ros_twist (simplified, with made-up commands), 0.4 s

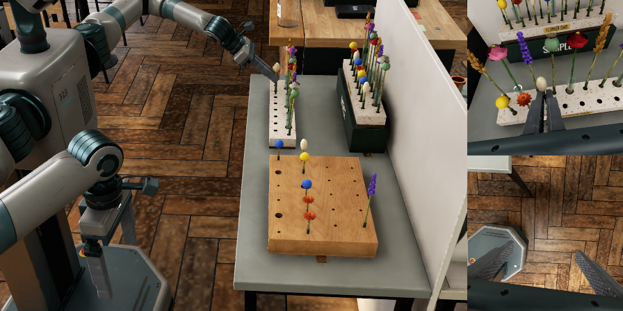R 378 -422 187, 0 0 -100, 0 -100 0, 128. L 586 549 111, 74 7 -67, 9 -100 0, 6. Base. Camera 715 -1048 926, -14 80 -58, 99 16 -1

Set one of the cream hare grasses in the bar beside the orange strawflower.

right_twist: {linear: {x: 0.000, y: 0.000, z: 0.000}, angular: {x: 0.00, y: 0.00, z: 0.00}}
right_gripper: {position: 0.128}
left_twist: {linear: {x: 0.000, y: -0.002, z: -0.062}, angular: {x: 0.04, y: -0.01, z: 0.00}}
left_gripper: {position: 0.008}
cmd_vel: {linear: {x: 0.000, y: 0.000}, angular: {z: 0.000}}
